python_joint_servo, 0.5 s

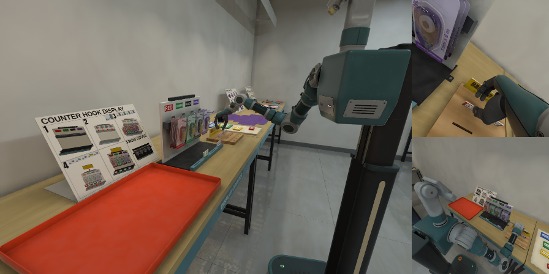R joints 8 41 19 94 37 -72 1, 523 -490 86, 7 -2 -100, 97 -25 7, 19, tips 15 30 124, 23 64 125, 6 64 125, -10 40 66, -21 39 60. Torso joints 713. Base. Camera 394 792 400, 17 -94 -28, -98 -18 2
arm.servo_j([0.139, 0.709, 0.339, 1.637, 0.642, -1.257, 0.018])
arm.gripper.move(0.019)
arm.move_thumb(0.015, 0.030, 0.124)
arm.move_index(0.023, 0.064, 0.125)
arm.move_middle(0.006, 0.064, 0.125)
arm.move_ring(-0.010, 0.040, 0.066)
arm.move_little(-0.021, 0.039, 0.060)
torso.move(0.713)
base.move(0.000, 0.000, 0.000)

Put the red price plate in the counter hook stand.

arm.servo_j([0.138, 0.706, 0.331, 1.569, 0.657, -1.208, -0.029])
arm.move_thumb(0.015, 0.029, 0.124)
arm.move_ring(-0.010, 0.040, 0.065)
arm.move_little(-0.021, 0.039, 0.059)
